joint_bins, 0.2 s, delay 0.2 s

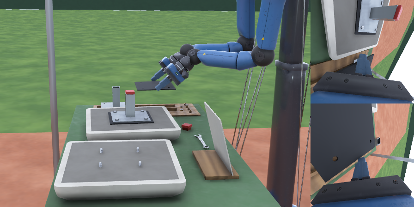R joints -5 -12 103 -8 -41 99, 526 -197 168, 76 -3 -65, 65 0 76, 0. L joints -37 -2 92 -35 -53 -42, 527 12 167, 76 1 -65, 65 -1 76, 0. Torso joints 845. Base. Camera 765 1940 587, -11 -96 -25, -99 11 1

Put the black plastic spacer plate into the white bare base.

103 142 125 108 110 154 1 156 124 143 155 129 90 0 128 128 128 128
